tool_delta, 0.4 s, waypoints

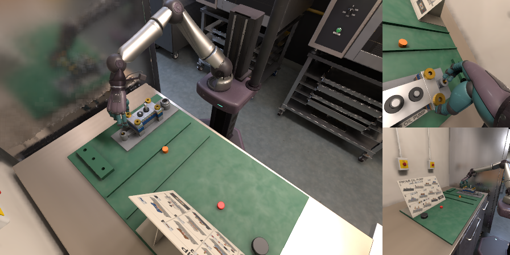R -271 705 578, -1 100 1, -1 1 -100, 64, tips 12 0 124, 24 79 125, 7 80 125, -10 40 66, -21 39 59. Base. Camera 817, 2 79 61, 100 -2 0

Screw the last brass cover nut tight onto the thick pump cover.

R490498499499501500457t514543494r500500500l501500499 B500500501
